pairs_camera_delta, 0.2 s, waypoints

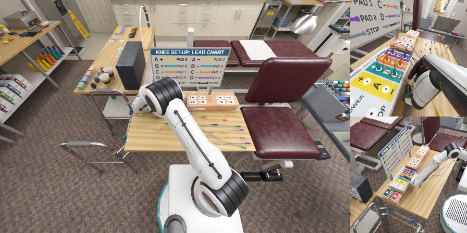R -82 -41 1029, 0 20 98, 100 0 0, 8, tips 25 45 155, 25 88 156, 9 62 106, -14 57 94, -30 56 84. Base. Head 0 54. Camera 864, 0 -58 -81

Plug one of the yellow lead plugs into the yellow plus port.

position x=+0 y=+1 z=+7 rotation rx=+0.3 ry=-0.4 rz=-0.1 grip=-1 thumb thumb_x=+0 thumb_y=+1 thumb_z=-1 index index_x=+0 index_y=+0 index_z=+0 middle middle_x=+0 middle_y=+0 middle_z=+0 ring ring_x=+0 ring_y=+1 ring_z=+1 little little_x=+1 little_y=-1 little_z=+0
